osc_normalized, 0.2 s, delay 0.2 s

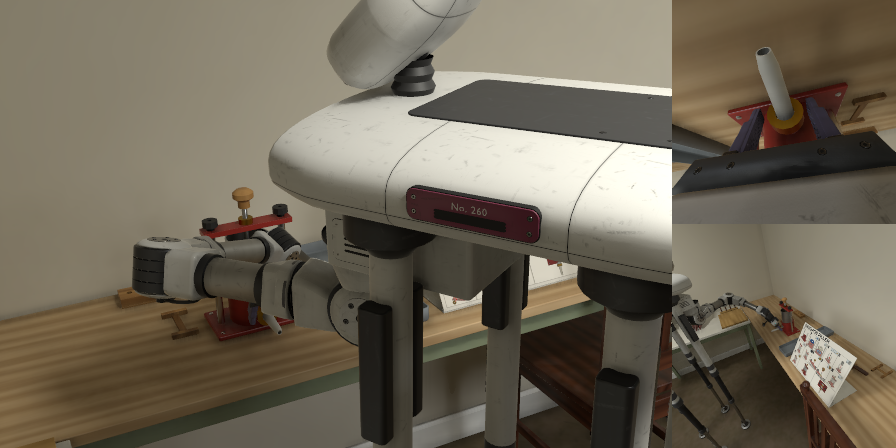R 742 -321 52, 42 -20 -89, 50 87 3, 60. Base. Camera -330 824 894, 56 -74 -38, -81 -59 -5

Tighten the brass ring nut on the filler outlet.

[-0.002, -0.003, 0.005, -0.463, 0.270, -0.002, -0.09, 0.000, 0.000, 0.000]
